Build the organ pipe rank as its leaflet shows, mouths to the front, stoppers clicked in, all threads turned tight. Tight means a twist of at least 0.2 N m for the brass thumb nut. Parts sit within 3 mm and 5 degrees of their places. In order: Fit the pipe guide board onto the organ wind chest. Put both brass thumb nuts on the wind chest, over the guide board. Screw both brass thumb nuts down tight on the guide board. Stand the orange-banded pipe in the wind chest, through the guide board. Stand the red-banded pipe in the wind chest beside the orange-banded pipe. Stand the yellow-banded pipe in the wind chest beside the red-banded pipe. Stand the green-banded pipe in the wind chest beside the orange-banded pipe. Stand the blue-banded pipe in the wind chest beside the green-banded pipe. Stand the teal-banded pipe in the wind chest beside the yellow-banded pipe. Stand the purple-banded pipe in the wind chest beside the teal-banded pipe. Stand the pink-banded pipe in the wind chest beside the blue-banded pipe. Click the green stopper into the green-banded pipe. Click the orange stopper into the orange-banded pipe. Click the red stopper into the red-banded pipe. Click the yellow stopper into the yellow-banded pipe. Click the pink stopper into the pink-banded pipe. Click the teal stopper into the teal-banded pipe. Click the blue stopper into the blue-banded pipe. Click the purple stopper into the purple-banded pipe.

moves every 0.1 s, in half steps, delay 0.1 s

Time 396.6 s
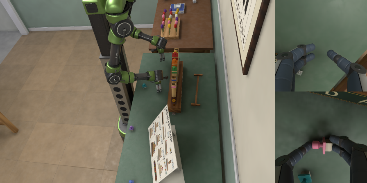C550 R488869561500600500513500401039t500472646i512527646m488529647e417776520 L501859640500600500481500598025t500522645i512479647m488479647e431773656

R500500500m500506500
hold
Rm500501500
L500500498500502500500t500504500i500496500m500496500
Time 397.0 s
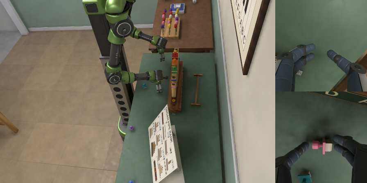C550 R489869561500600500513500401055t500464646i512535646m488536647e417776520 L501859640500600500481500598025t500522645i512479647m488479647e431773656

R500494500 L498500486498510500500t500510500i500490500m500490500
R500488500 L495498472496522499500t500510500
R500476500 L492498453492536499500
R500466500 L490498439489546498500
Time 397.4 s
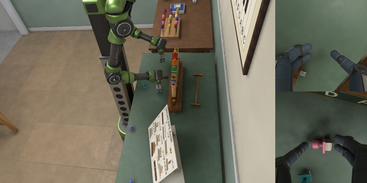C550 R489868561500600501513501401055t500463646i512536646m488536647e417776520 L500859637500600499489501599042t500531645i512471647m488471647e431773658

R500454500 L489498421487554496500
R498442498500502500500 L487498409485558496500
R495414495506508499500 L483498397485564494500
R492384489514516500500 L481498390485566492500
